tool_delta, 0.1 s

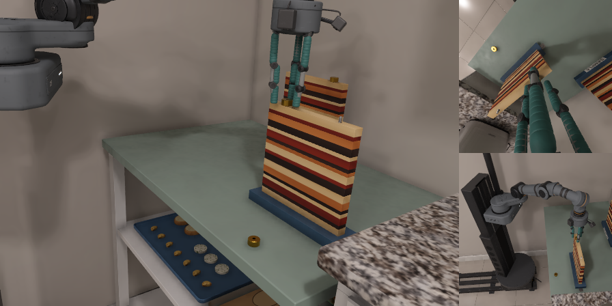R 136 179 876, 0 100 0, -57 0 82, 42. Base. Camera 442, 2 34 94, 100 -5 0

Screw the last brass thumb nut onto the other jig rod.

R505496471500500497500 B500500500
